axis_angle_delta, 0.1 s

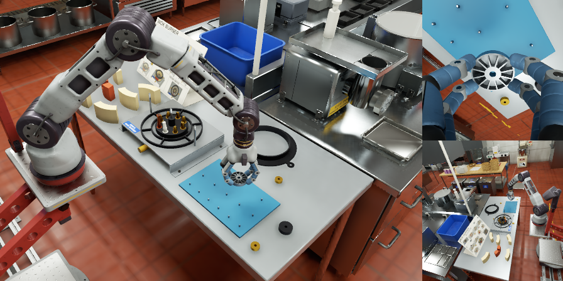R 685 -439 137, 0 0 -100, 80 -60 0, 40, tips 19 -27 146, 18 28 146, -18 28 146, -18 -27 146. Base. Camera 31 -988 1012, 52 55 -65, 74 -67 3

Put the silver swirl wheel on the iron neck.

position: 1.2 5.7 2.4; rotation: 0.01 -0.01 1.00 14.7; gripper: 2.5; thumb: 0.0 1.3 -0.4; index: 0.0 -1.9 -0.5; middle: 0.0 -1.8 -0.5; ring: 0.0 1.7 -0.5
base: 0.0 0.0 0.0
